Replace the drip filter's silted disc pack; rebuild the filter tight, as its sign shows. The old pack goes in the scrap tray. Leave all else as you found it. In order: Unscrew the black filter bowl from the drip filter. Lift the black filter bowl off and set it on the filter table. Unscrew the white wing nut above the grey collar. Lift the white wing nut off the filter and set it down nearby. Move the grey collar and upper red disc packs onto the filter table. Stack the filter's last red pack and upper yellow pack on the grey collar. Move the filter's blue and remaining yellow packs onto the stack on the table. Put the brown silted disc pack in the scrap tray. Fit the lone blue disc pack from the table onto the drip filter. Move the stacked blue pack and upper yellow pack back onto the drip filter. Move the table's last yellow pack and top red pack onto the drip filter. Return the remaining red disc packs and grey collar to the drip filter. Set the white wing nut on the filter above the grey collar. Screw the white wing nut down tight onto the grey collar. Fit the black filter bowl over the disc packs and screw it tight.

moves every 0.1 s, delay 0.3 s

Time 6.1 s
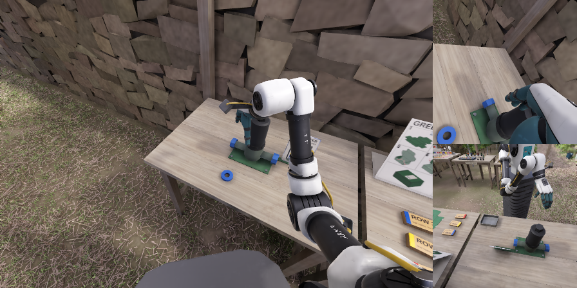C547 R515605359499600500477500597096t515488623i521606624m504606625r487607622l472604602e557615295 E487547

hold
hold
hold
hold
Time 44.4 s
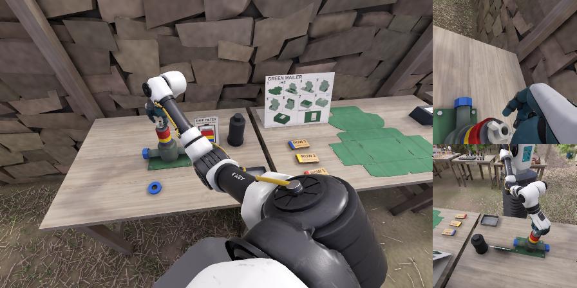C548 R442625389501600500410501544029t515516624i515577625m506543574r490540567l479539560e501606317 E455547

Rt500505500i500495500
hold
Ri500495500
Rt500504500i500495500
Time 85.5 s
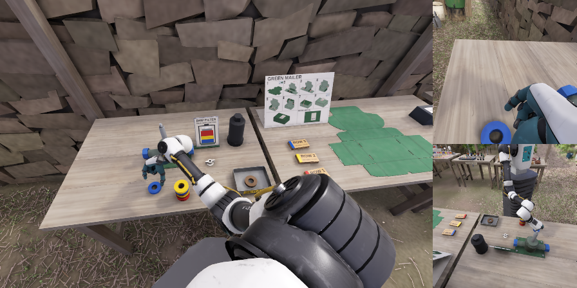C548 R434669345483588457407500538047t515504624i515589626m506543574r490540566l478539559e513628294 E455547

R496527497
R499516497
R500505498
hold
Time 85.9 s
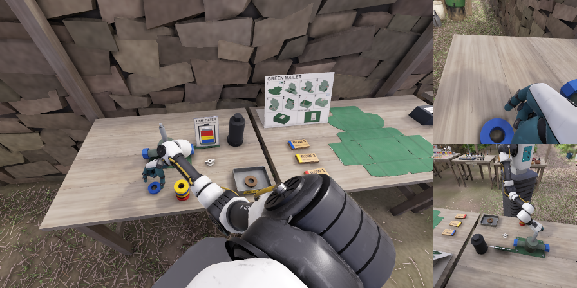C548 R432677345483588456407500537047t515504624i515589626m506543574r490540566l478539559e510627294 E455547

hold
hold
R500499499
R500501499
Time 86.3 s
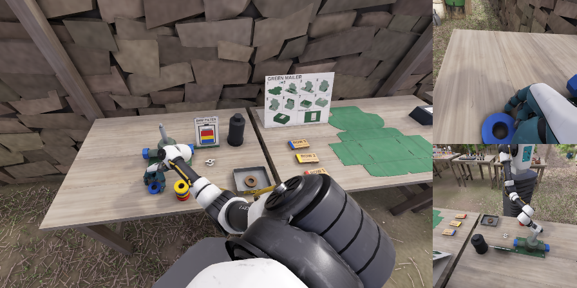C548 R432681344483588457407500538047t515504624i515589626m506543574r490540566l478539559e509627293 E455547

R500502499
R500502499500501501500
R499502499
R500503499500500500500
R500498498t499502500
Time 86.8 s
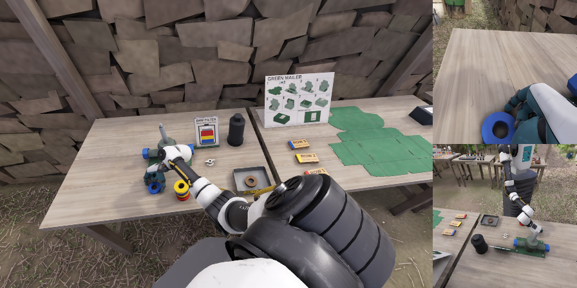C548 R432682344483588457407500538047t515504624i515589626m506543574r490540566l478539559e509627294 E455547

hold
hold
hold
hold
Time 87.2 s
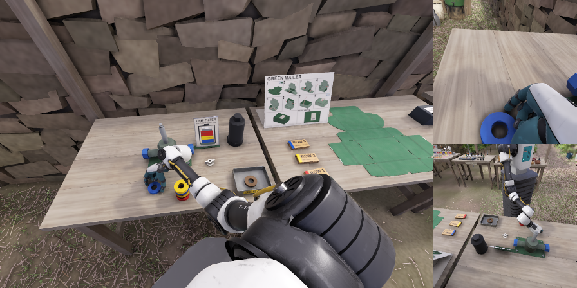C548 R432682345482588457407500538047t516504624i515589626m506543574r490540566l478539559e509627294 E455547

hold
Rt500505500i500496500
hold
Rt500505500i500496500
Rt500504500i500496500
Rt500504500i500496500
Rt500504500i500496500
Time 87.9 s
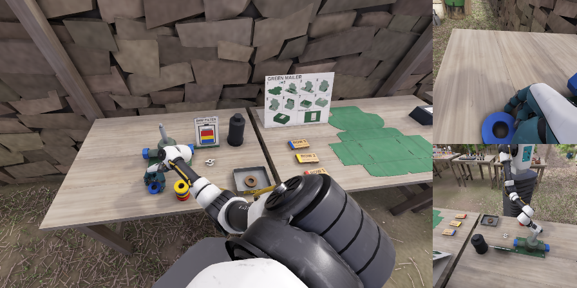C548 R432682344482588457407500538042t516508624i515586626m506543574r490540566l478539559e509627294 E455547

Rt499504500i500496500
Rt499504500i500495500
Rt499502500i500497500
Rt500509499i501491499m500500498r500500498l500500498
Rt500516498i501485498m500500497r500500497l501500497
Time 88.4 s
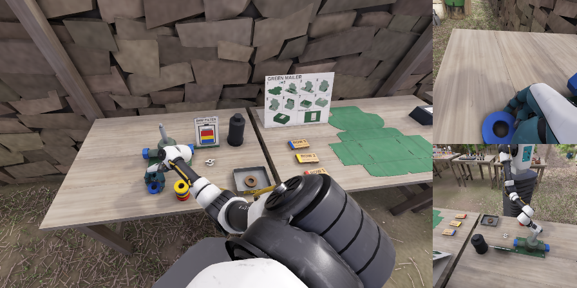C548 R432682344482588457407500538035t515512624i515580626m506543574r490540566l478539559e509627294 E455547

Rt501517498i502483498m500500497
R500494499t501519497i502482497m500500497r500500497l501501497
R500486499m500500497r500500497
R501474500500501500500i501482497m500500497l500500498
R503462503500503500500m500500497r500500497l500500498
R506453508500506500500
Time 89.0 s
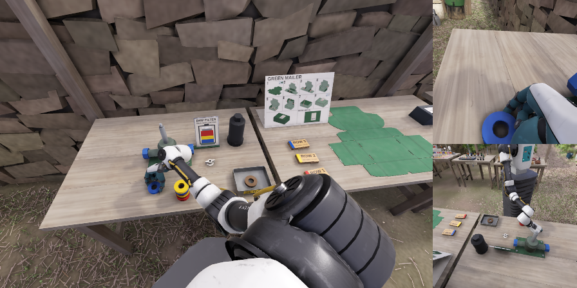C548 R432682344482588457407500538033t515513624i516579626m506543570r490540563l479539556e509627294 E455547

R511449515500510500500m500500497r500501497l500501498
R514449520500513500500
R516450523500514500500
R516449523499514500500m500501498r499501499l500501499
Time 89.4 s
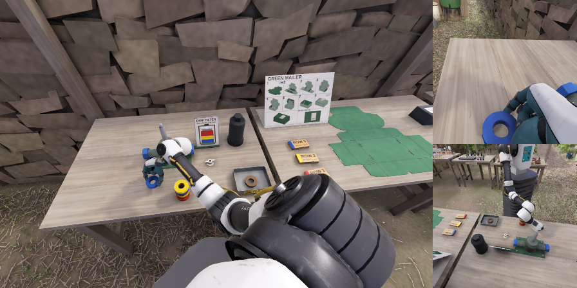C548 R433669346480588458409500542032t515514624i515579625m506544567r490540559l479540554e512628293 E455547

R516450522500514500500
R516449522500514500500
R516450522500514500500m500501499r500501499l500501499
R516450523500515500500
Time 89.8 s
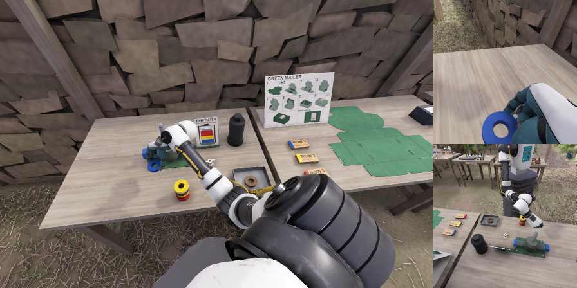C548 R439650355473588462418500557032t515514624i515579625m506544564r490541557l478541552e519627298 E455547

R515451524500515500500
R512454527500516500500
R507462532500518500500
R500476536500520500500
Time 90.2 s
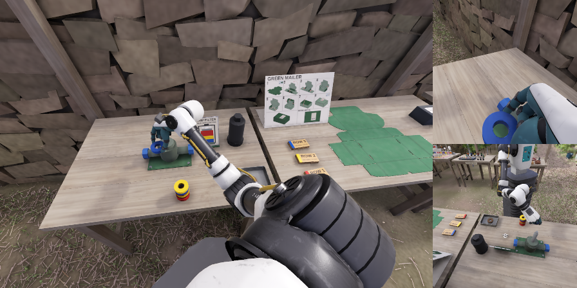C548 R445631364466588468431500572033t515514624i515579625m506545563r490542556l478542551e523623306 E455547

R492492539500521500500
R486505535500518500500
R485512527501514500500
R489510516501509500500
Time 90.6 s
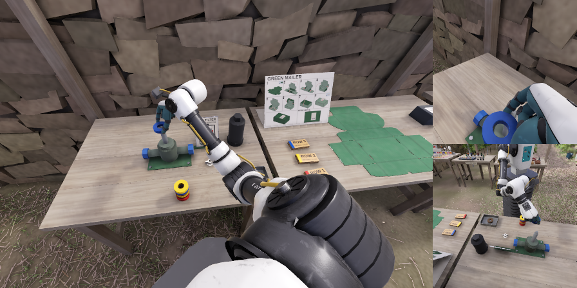C548 R448616377459588477450500587033t515514624i515579625m506545562r490542556l478542551e521617313 E455547

R495506506
R499501501
hold
hold
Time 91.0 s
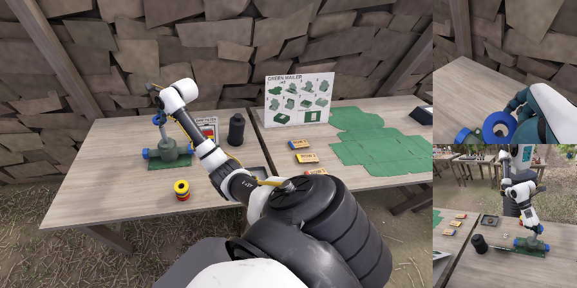C548 R443620389455588485468500595033t515514624i515579625m506545562r490542556l478542551e511615313 E455547

R499507498
R499517498
R500522497
R500521498
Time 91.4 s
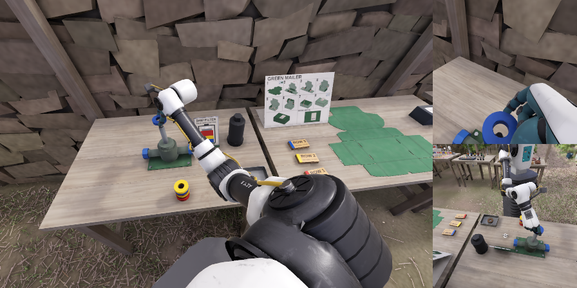C548 R442620390455588486470500595033t515514624i515579625m506545562r490542556l478542551e511615313 E455547

R500520498
R500523498
R500529499
R500535499
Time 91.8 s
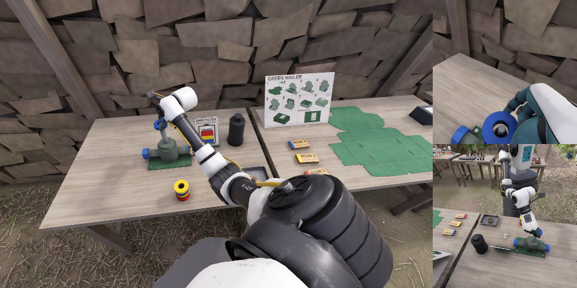C548 R442628390455588486469500595033t515514624i515579625m506545562r490542556l478542551e512617310 E455547

R500539499
R500537499
R500530498
R500520498
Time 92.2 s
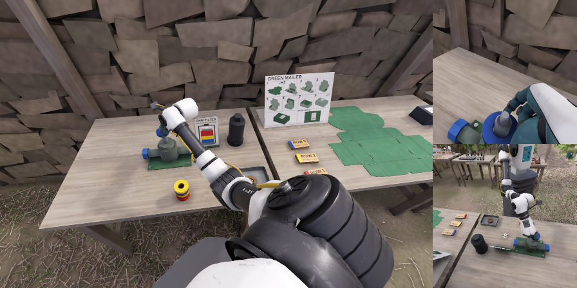C548 R442640390455588485469500595033t515514624i515579625m506545562r490542556l478542551e513620308 E455547

R500509499
hold
hold
hold
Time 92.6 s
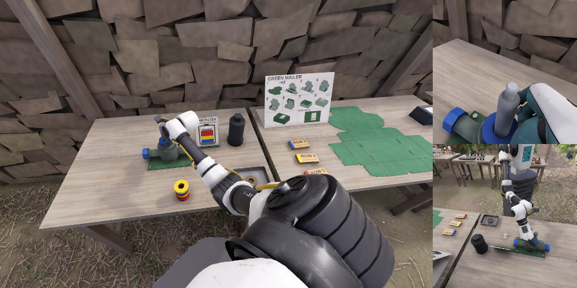C548 R442652390455588485469500595033t515514624i515579625m506545562r490542556l478542551e513621305 E455547

Rt501509499i501491499
Rt500499500i500499500
Rt500498500i500502500
R502496499t500496500i500504500
R513492502t500492500i500509500m500499503r500499502l500499501
R525487504i500509500m500499506r500497503l501498504
R533483498500499501500t500496500i500505500r500499506l500499503
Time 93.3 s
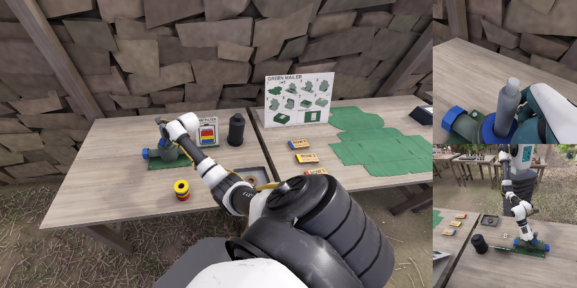C548 R442653390455588486469500595037t516511624i515581626m506545562r490542556l478542551e513622305 E455547

R532481487499498503500m500500506r500499504l501498505
R527483468498497505500m500500506r500500503l500500503
R523487452497496507500m500499505r500500502l500500503
R520497442497495508500r500500502l500500502
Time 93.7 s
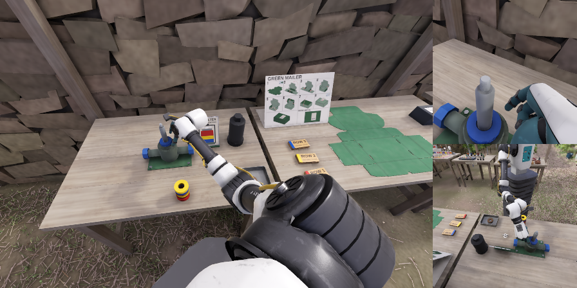C548 R452649390454588485469500595047t516504624i515589626m506544568r490540561l478541554e521622306 E455547

R520507440497494508500r500500502
R520514441496494509500m500500501r500500502
R520517442496494509500r500500502l501500501
R520518443495494509500
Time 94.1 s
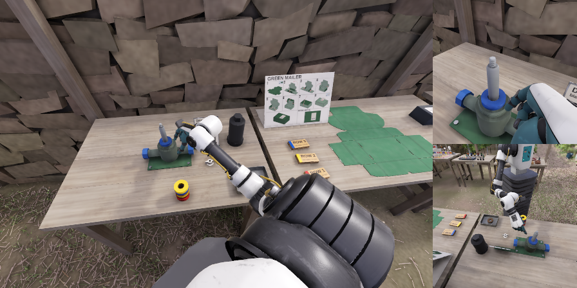C548 R460646373448583480464499593046t516505624i515589626m506543574r490540564l478540558e542626300 E455547

R519518445496494508500
R516515453496495506500l500499501
R512511464497497505500
R506505480498498503500
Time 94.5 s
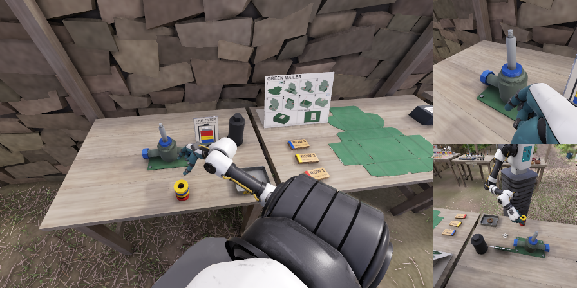C548 R468652350440575472457500590046t516505624i515589626m506543574r490540566l479540559e564625287 E455547

hold
hold
hold
hold
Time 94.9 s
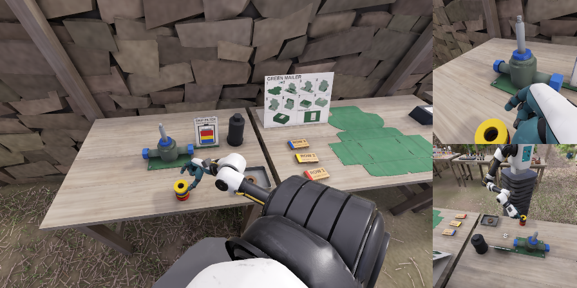C548 R472656338437571468454500589046t516504624i515589626m506543574r490540566l479539560e575621279 E455547

hold
R498500500
R498500501
hold
hold
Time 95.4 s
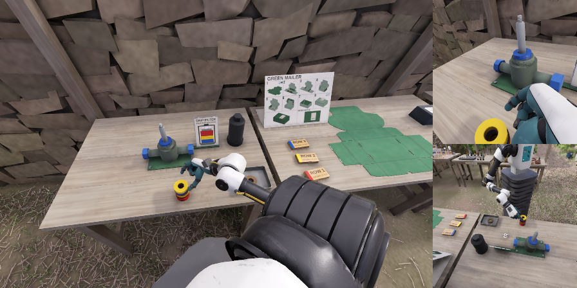C548 R472656338437571467454500589046t516505624i515589626m506543574r490540566l479539560e575621279 E455547

hold
R495513497
R491526495
R488528493
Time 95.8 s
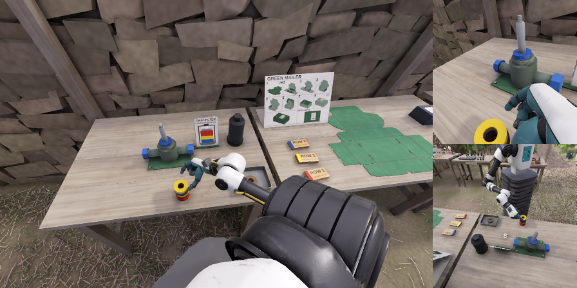C548 R472656339437571467454500589046t516504624i515589626m506543574r490540566l479539560e575621279 E455547

R488519494
R492510496
hold
hold
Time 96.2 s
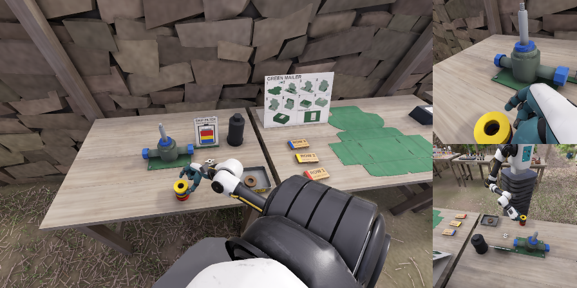C548 R470664337437570467454500589046t516505624i515589626m506543574r490540566l479539560e568626274 E455547

R499499499
hold
hold
Rt499506500i500496500
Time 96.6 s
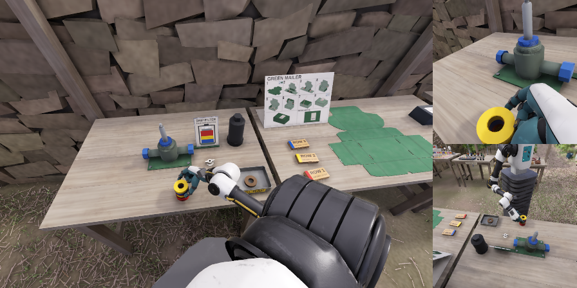C548 R468667336437571467454500589046t516505624i515589626m506543574r490540566l479539560e565628272 E455547

R499499500
Ri500496500
Rt500504500i500496500
Rt500504500i500496500
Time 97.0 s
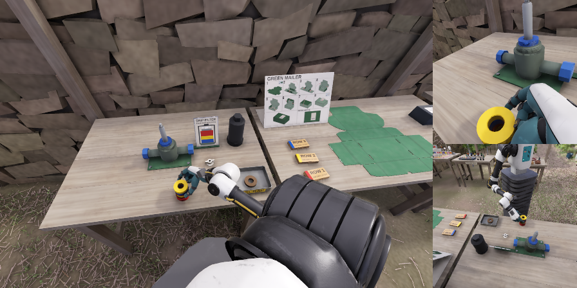C548 R468667336437571467454500589045t515505624i515588626m506543574r490540566l479539560e565628271 E455547

Rt500504500i500496500
Rt500503500i500495500
Rt501500500i500499500
Rt501506500i501493500m500500499r500500499l500500499
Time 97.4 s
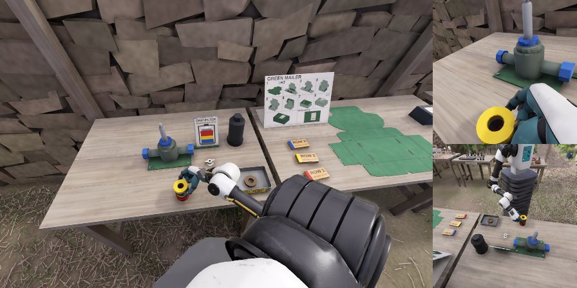C548 R468667336437571467454500589036t515512624i515583626m506543574r490540566l479539560e565628272 E455547

Rt501514499i501487499m500500497r500500497l501500497
Rt501518498i502483498
Rm500500497r500500497l501501497
R499494500t501519497i502482497m500500497r500500497l501500497
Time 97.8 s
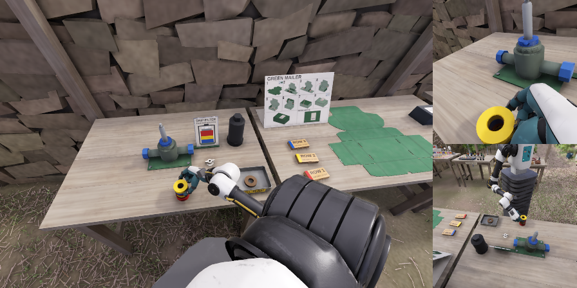C548 R468667336437571467454500589034t515513624i515580626m506543574r490540565l479539559e565628272 E455547

R499487500m500500497l501500498
R498476503m500500497r500500497l500500498
R495465507500501501500i501482497m500500497r500500497l500500498
R491458517
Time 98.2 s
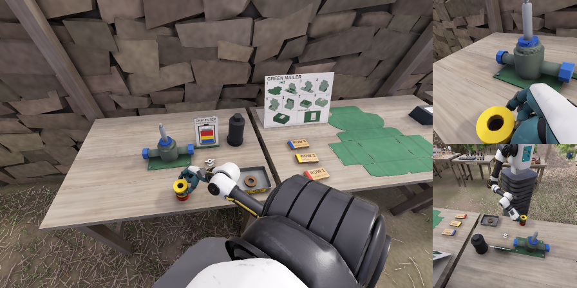C548 R468666336437571467454500589032t515514624i516580626m506543570r490540561l479539555e565628272 E455547

R487458526500502501500m500500497r500501498l500501498
R483460534499503500500
R482460537499504500500
R482461537500504500500m500501498r499501499l500501499
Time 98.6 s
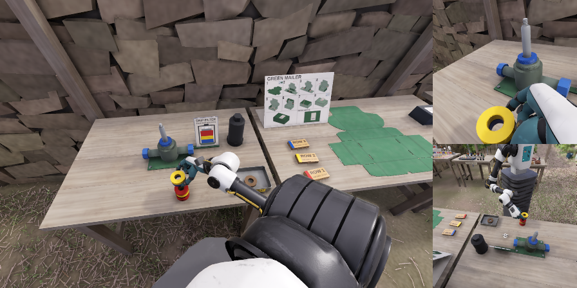C548 R466653341436570468455499589032t515514624i515580626m506544567r490539558l479539553e567626278 E455547

R482461537501504500500
R482460536501503500500
R482460536500503500500m500501499r500502499l500501499
R482463538500504500500
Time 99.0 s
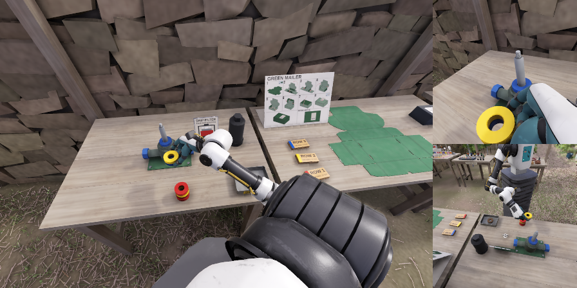C548 R460638355435570471459500591032t515514624i515580626m506544564r490541557l478541552e560625291 E455547

R481469541500504500500
R479478543501505500500
R478488545501505500500
R480498540500504500500
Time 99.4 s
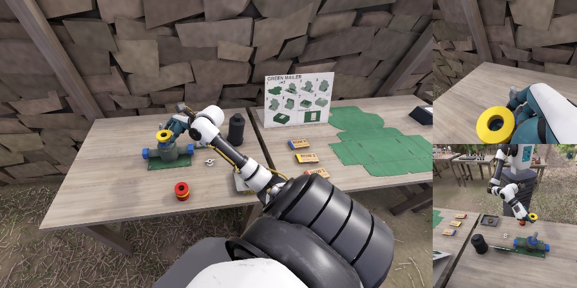C548 R453624370433570473463500593033t515514624i515580626m506545563r490543556l478542551e548622304 E455547

R485503532500503499500
R491504519
R496502508501502500500
hold
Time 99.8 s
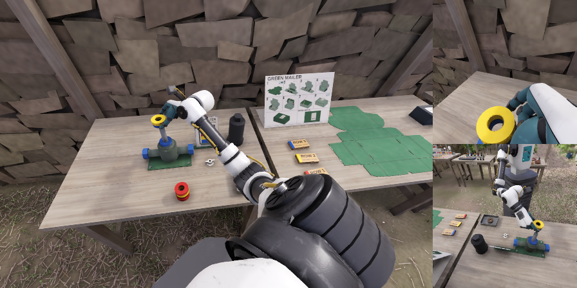C548 R445620387432570476468501595033t515514624i515580626m506545563r490543556l478542551e531618312 E455547

hold
hold
hold
hold
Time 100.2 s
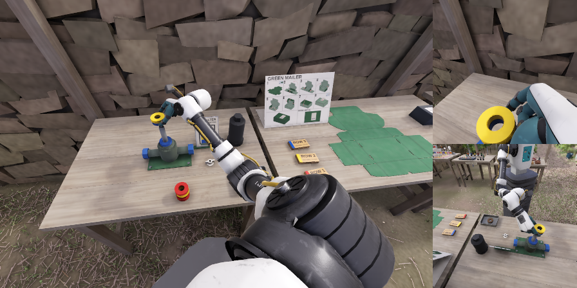C548 R443621391432570478470500595033t515514624i515580626m506545563r490543556l478542551e525617314 E455547

hold
R501497498
hold
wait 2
R502507498
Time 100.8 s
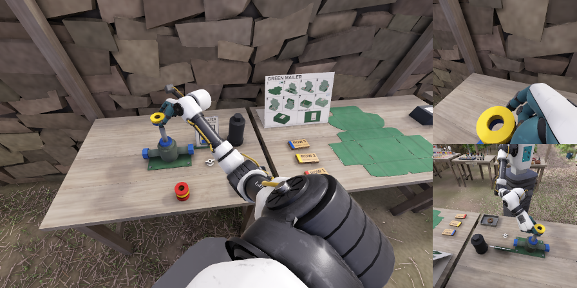C548 R443621390432570478470500595033t515514624i515580626m506545563r490543556l478542551e526617314 E455547

R503516498
R503521498
R500518498
R500516498
R500516498
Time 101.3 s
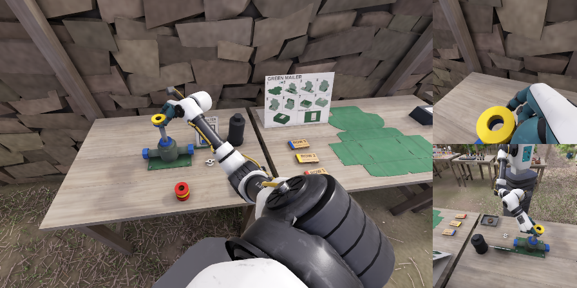C548 R444624390432570478470500595033t515514624i515580626m506545563r490543556l478542551e527618313 E455547

R500520499
R500526499
R500533499
R500536498
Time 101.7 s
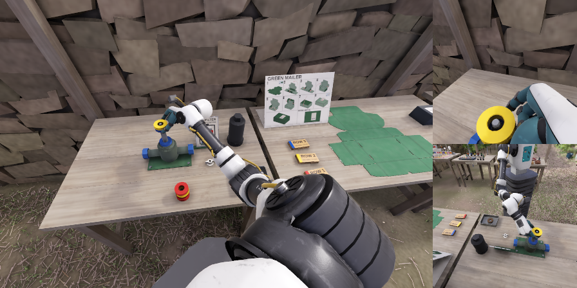C548 R444632390432570478470500595033t515514624i515580626m506545563r490543556l478542551e527619311 E455547

R501531498
R500522498
R500511499
hold
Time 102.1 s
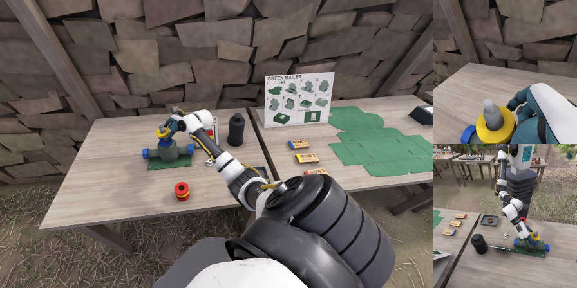C548 R444644390432570478469500595033t515514624i515580626m506545563r490543556l478542551e526621308 E455547

Rt500518497
hold
hold
Rt500509499i501491499
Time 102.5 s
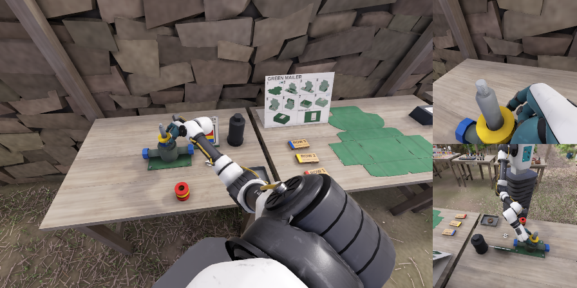C548 R444651390432570478470500595033t515514624i515580626m506545563r490543556l478542551e525622307 E455547

R500498498500499500500t500501500i500501500
Rt500498500i500502500
R502497499500500500500t500496500i500504500
R512492503t500491500i500508500m500499503r500499502l500499501
R525488505t500492500m500499506r500497503l501497503
R535489501t500495500i500504500r500498506l500499504
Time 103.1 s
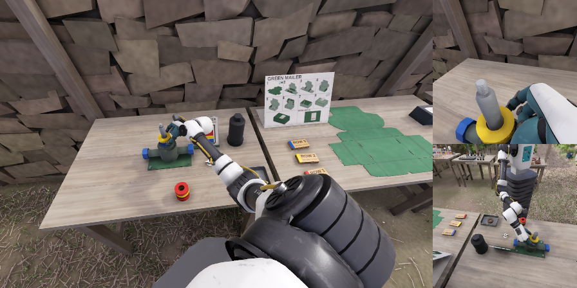C548 R444651390432570478469500595036t515512624i515582626m506545563r490543556l478542551e525622308 E455547

R539494491500498500500m500500506l500499503
R537501475500497500500m500500505r500500503l501499506
R535508461500496500500m500499505r500500502
R530513450500495500500r500500502
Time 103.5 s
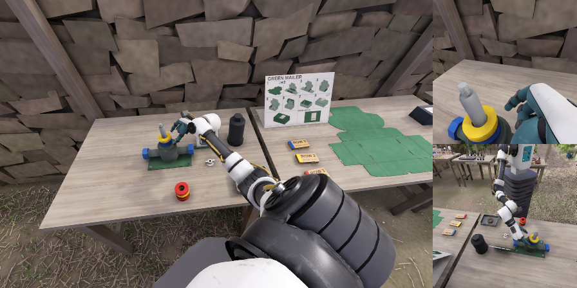C548 R454648391432570478469500595047t515505625i515589626m506544568r490540560l478540554e534621309 E455547

R527515446500494500500r500500502
R521515444500494500500m500500501r500500502
R516516443500494500500r500500502
R509515442500495500500
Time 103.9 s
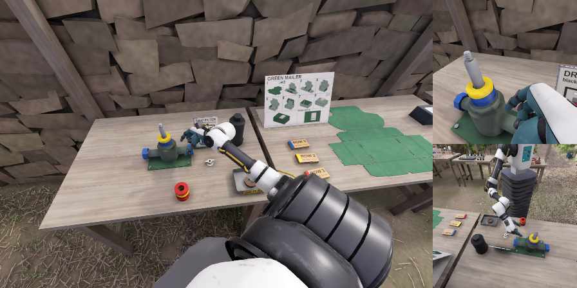C548 R467652376434570475464500593046t515504624i515589626m506543574r490540564l479539559e555621303 E455547

R504516443500495499500
R499517446500495499500
R495518454500496500500
R491524468500497500500
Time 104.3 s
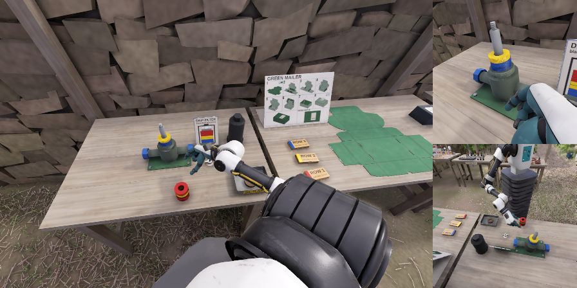C548 R473658354436571470458500591047t515504624i515589626m506543574r490540566l479539559e571619291 E455547

R489529481
R488525491
R490516494
R493507497
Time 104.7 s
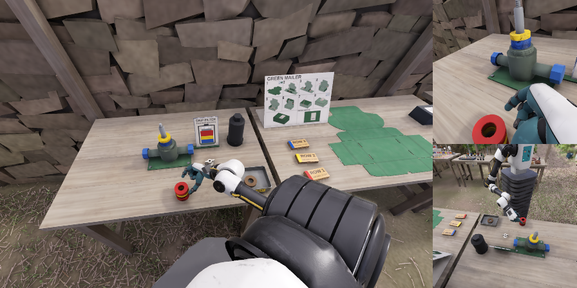C548 R471667339437571468454499589047t515504624i515589626m506543574r490540566l479539559e570625276 E455547

hold
hold
hold
hold
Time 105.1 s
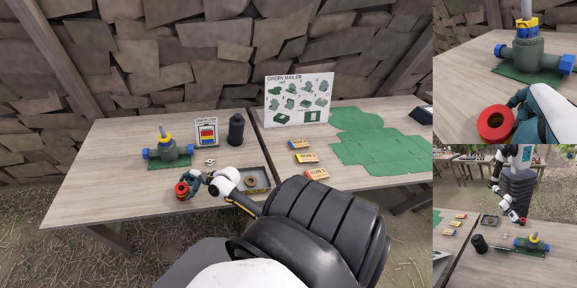C548 R469673336438571467453500588047t515504624i515589626m506543574r490540566l479539559e564629271 E455547

hold
R498499500
hold
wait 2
R498499501
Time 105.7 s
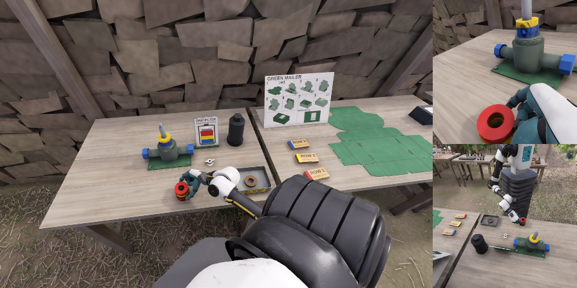C548 R468673336438571467453500588047t515504624i515589626m506543574r490540566l479539559e563629271 E455547

R497499502
hold
hold
hold
Rt500504500i500496500
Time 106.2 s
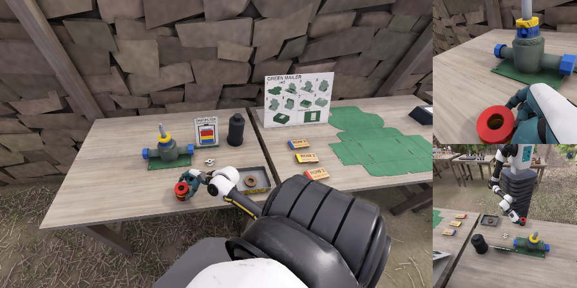C548 R468673337438571467453500588047t515504624i515589626m506543574r490540566l479539559e562629271 E455547

hold
Rt500504500i500496500
Rt500504500i500496500
Rt500504500i500496500
Ri500496500
Rt500504500i500495500
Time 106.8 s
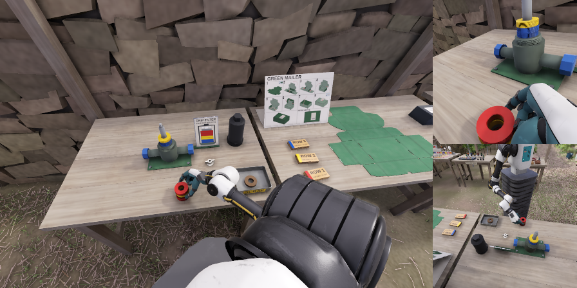C548 R468673337438571467453500588041t515508624i515585626m506543574r490540566l479539559e562629271 E455547

Ri500495500
Rt500499500i500499500
Rt500507499i500494499m500500499r500500499l500501499
Rt501514498i501487498m500500497r500500497l500500498
Rt501518498i502484498l501500497
R499497500499500500500i502484498m500500497r500500497l501500497
